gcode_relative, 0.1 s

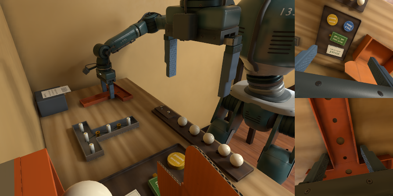R 401 -533 18, 0 1 -100, -5 -100 -1, 70. L 509 62 307, 0 0 -100, 0 100 0, 110. Base. Camera 784 272 452, -54 -70 -48, -78 63 -4

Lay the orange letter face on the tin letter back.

G4 P0
